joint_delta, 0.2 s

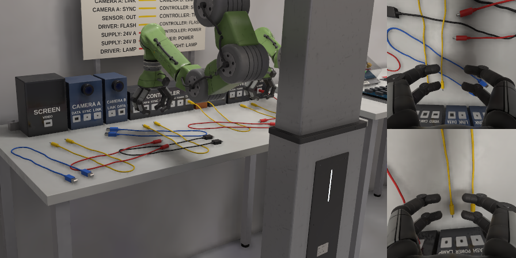R joints 23 -3 69 36 46 -128 -62, 510 -383 38, 0 0 -100, 11 99 0, 36, tips 19 -26 131, 18 26 130, -18 26 131, -18 -26 131. L joints 0 -34 82 67 115 154 25, 427 195 85, 0 0 -100, 0 100 0, 40, tips 18 28 130, 18 -27 130, -18 -27 130, -18 27 130. Torso joints 729. Base. Camera -963 1061 551, 76 -57 -30, -59 -80 2

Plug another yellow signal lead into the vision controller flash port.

R501504478507488519470493t500502500i500495500m500495500r500505500 L500500500500500500500501t500500500i500500500m500500500r500500500 B500500500
